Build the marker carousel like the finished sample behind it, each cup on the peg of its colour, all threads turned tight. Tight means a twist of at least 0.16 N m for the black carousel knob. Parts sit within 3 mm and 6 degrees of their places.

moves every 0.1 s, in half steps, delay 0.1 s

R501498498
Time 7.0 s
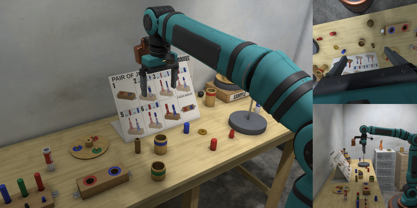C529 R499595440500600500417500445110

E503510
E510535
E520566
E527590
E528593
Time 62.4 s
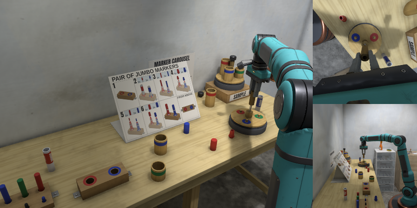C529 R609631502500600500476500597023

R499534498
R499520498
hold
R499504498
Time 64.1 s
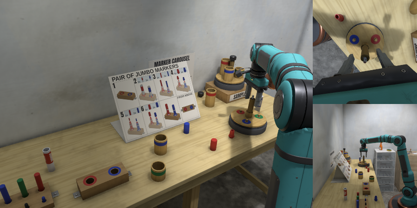C529 R608639502500600500476500597066

R449466473
R417476459
R393490447
R377502439
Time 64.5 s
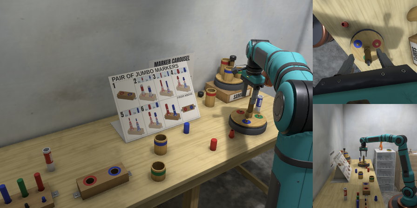C529 R600634498500600500476500597066

R369506437
R367508437
R368508435
R368510435
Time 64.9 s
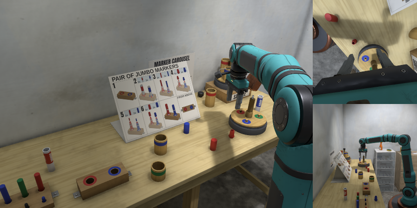C529 R580636489500600500476500597066

R368510435
R368510435
R368510435
R368510435
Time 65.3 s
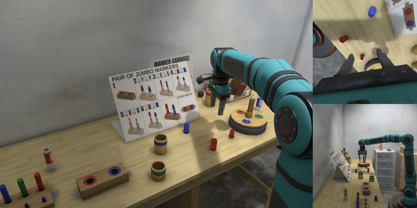C529 R560638479500600500476500597066

R367510437
R367510437
R367508437
R366510435
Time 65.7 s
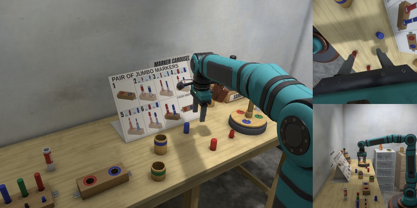C529 R539640470501600500476500597066

R365510437
R367510437
R371510438
R382514443
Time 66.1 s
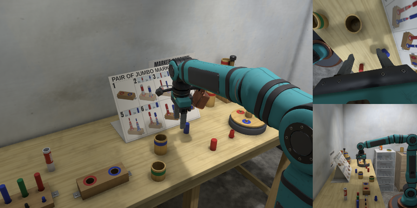C529 R518642460501600500476500597066

R399518451
R428520464
R456520479
R478514489
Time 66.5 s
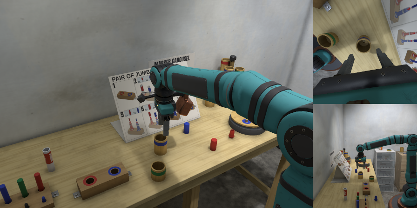C529 R503645453501600500476500597066

R491510494
R497504497
hold
hold
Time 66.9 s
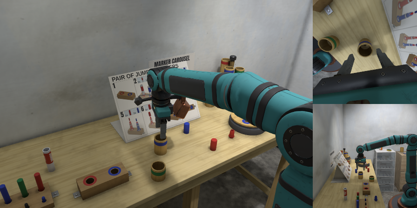C529 R501646452500600500476500597066

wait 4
R502498499
hold
hold
R502506499
R502514499
R502530499
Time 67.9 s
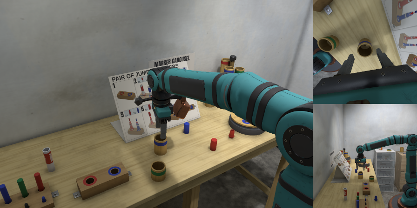C529 R501647452500600500476500597066

R502542500
R502548500502502500500
R502548499
R502538499
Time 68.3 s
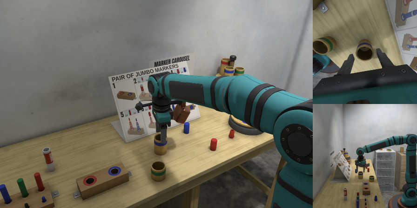C529 R502654452500600500477500597066

R502526499500500500500
R500516498
R500506498
hold
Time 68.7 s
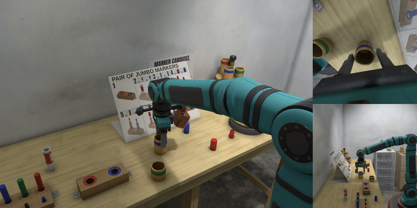C529 R502658452500600500477500597066

hold
R500498500500500500460
R500498500500500500460
R500498498500500500460
R502498499500500500490
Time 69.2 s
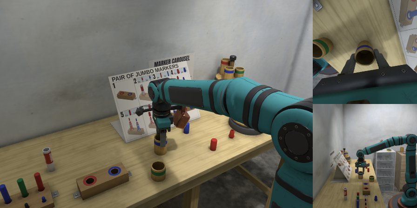C529 R502658452500600500477500597053

R502496499500500500490
R504484499500500500490
R510470502
R535452510
R564444523
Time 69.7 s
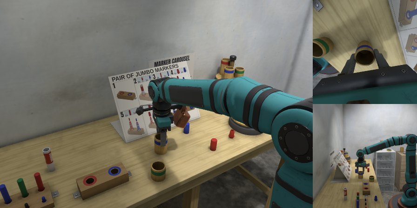C529 R502657452500600500477500597052

R600444536
R623450545
R636454551
R640458552
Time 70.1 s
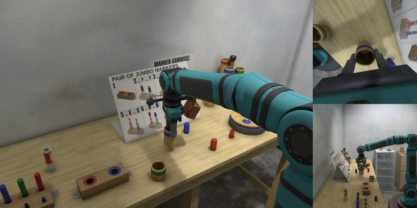C529 R514649457499600500477500597052

R642460552
R644460552
R644460552
R644460552
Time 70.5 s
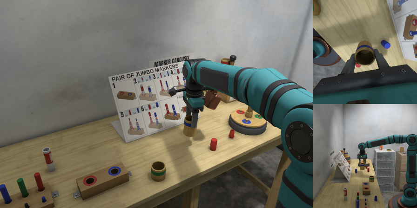C529 R536643465499600500477500597052

R644460552
R642460552
R642460552
R642460552
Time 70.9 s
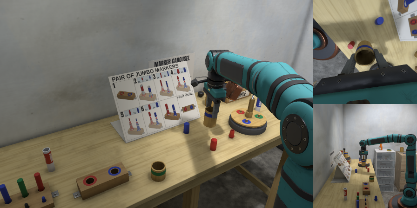C529 R558637474499600500477500597052

R644464552
R644470552
R644486552
R638504551
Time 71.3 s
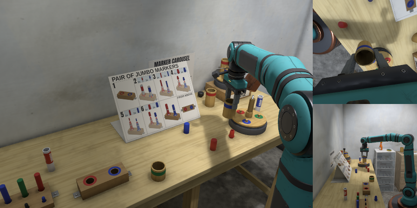C529 R580631482499600500477500597052

R615532544
R587550533
R553554519
R527544508
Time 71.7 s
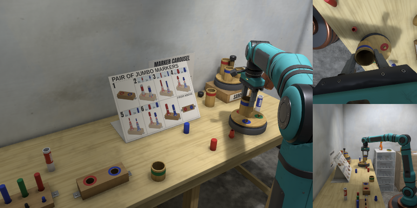C529 R599634490499600500477500597052

R512528501
R504516499
hold
hold
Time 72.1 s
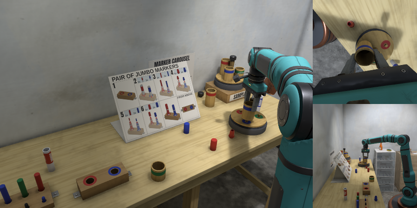C529 R603641491500600500477500597052

R499498498
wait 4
R499496498
hold
hold
R499498496
R499504496
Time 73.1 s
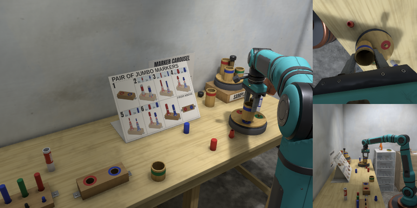C529 R603641491500600500477500597052

R497508495
R499512498
R499512498
R499512498
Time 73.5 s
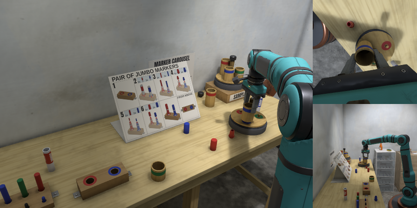C529 R603643491500600500477500597052

R499512498
R499512498
R499510498
hold
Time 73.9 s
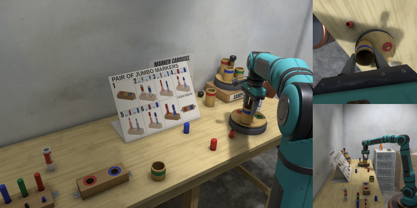C529 R603645491500600500477500597052

hold
hold
hold
R501496496500500500514
hold
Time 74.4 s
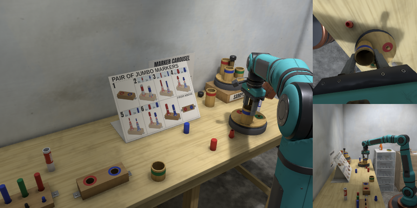C529 R602646491500600500477500597052

hold
R500498498
R499490498
R499476498
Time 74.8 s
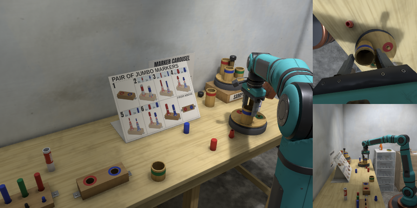C529 R603646491500600500477500597066

R495450495
R490422489500502500500
R471412477500506500500
R444414458500510500500
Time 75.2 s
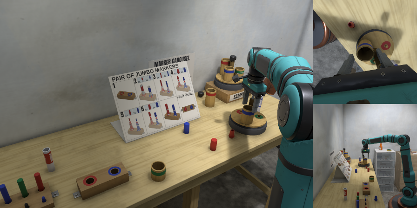C529 R602638490500600500477500597066

R416438438500512500500
R394462422500514500500
R384488413500516500500
R378506410500516500500
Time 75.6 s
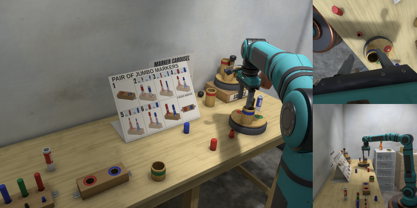C529 R589629482500600500484500599066

R376518408500518502500
R377524408500518502500
R377526409500518502500
R377526408500518500500
